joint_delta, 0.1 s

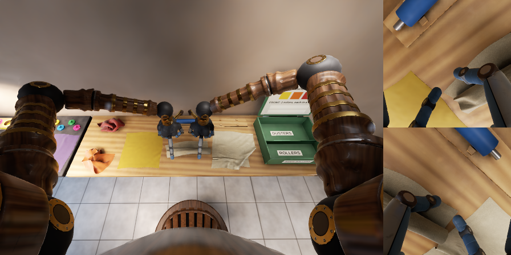R joints 25 89 -126 107 -110 56 7, 586 -59 59, 9 0 -100, -11 -99 -1, 40, tips 0 -29 178, 146 0 157, 0 30 179, -146 0 158. L joints 38 81 -120 110 -116 65 -3, 584 126 58, 9 0 -100, 10 -99 1, 40, tips 0 30 179, 146 0 157, 0 -29 179, -146 0 157. Torso joints 459. Base. Head 0 56. Camera 109 1 871, 55 0 -83, 0 -100 0

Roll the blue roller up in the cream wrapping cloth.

R501500499511493502511501i500500500m500500500r500500500 L503500497514492503512499t500500500i500500500m500501500r500500501 B500500500
